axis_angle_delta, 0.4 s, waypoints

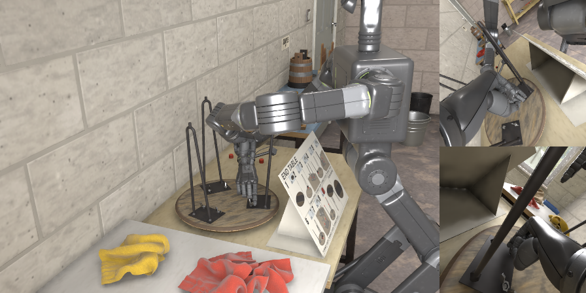R 345 -35 45, -8 31 -95, 4 95 31, 0, tips 21 44 80, 18 45 123, 6 44 74, -10 40 66, -22 38 60. L 362 45 234, -11 -2 -99, 44 90 -7, 7, tips 15 -31 124, 16 -63 125, 6 -43 74, -10 -40 66, -21 -40 60. Base. Camera 381 1361 818, 5 -93 -37, -100 -4 -4

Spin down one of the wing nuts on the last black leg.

right position: 3.0 -1.2 0.0; rotation: 0.15 -0.78 -0.61 0.2; thumb: 0.0 0.1 0.0; index: -0.1 0.4 0.1; middle: 0.0 0.0 0.1; ring: 0.0 0.0 0.0; little: 0.0 0.0 0.0
left position: 0.0 0.0 0.0; thumb: 0.0 0.1 0.0; index: 0.0 0.0 0.0; middle: 0.0 0.0 0.0; ring: 0.0 0.0 0.0; little: 0.0 0.0 0.0
base: 0.0 0.0 0.0
